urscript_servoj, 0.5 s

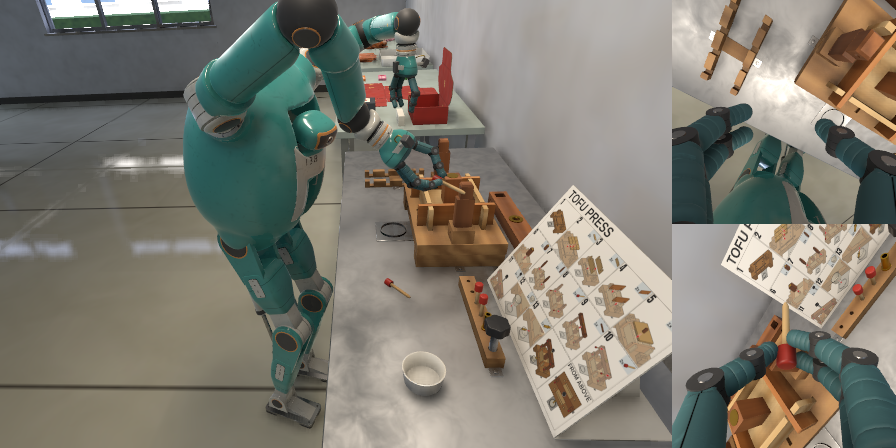R joints 129 48 -124 135 32 -64 -91, 475 -84 1019, 79 12 -59, -35 -71 -61, 9, tips 0 -14 145, 12 10 145, -12 15 146. L joints 56 96 -25 129 -70 99 8, 310 330 1068, 1 0 -100, 71 -70 0, 56, tips 0 37 146, 12 -36 147, -12 -36 146. Torso joints 481. Base. Camera 578 -969 1418, -32 80 -51, 94 35 -5
servoj([2.2502, 0.8379, -2.1634, 2.3585, 0.5614, -1.1210, -1.5795]) # right
rq_move(237) # right
set_thumb([0.000, -0.014, 0.145]) # right
set_index([0.012, 0.010, 0.145]) # right
set_middle([-0.012, 0.015, 0.146]) # right
servoj([0.9724, 1.6838, -0.4405, 2.2534, -1.2261, 1.7231, 0.1441]) # left
rq_move(142) # left
set_thumb([0.000, 0.037, 0.146]) # left
set_index([0.012, -0.036, 0.147]) # left
set_middle([-0.012, -0.036, 0.146]) # left
set_torso([0.481])
set_base([0.000, 0.000, 0.0000])

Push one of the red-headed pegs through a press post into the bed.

servoj([1.9394, 0.6154, -2.3108, 2.3449, 0.0308, -1.3265, -1.8138]) # right
rq_move(255) # right
set_thumb([0.000, -0.009, 0.143]) # right
set_middle([-0.012, 0.009, 0.145]) # right
servoj([0.9749, 1.6783, -0.4433, 2.2534, -1.2282, 1.7265, 0.1479]) # left
rq_move(141) # left
set_thumb([0.000, 0.038, 0.146]) # left
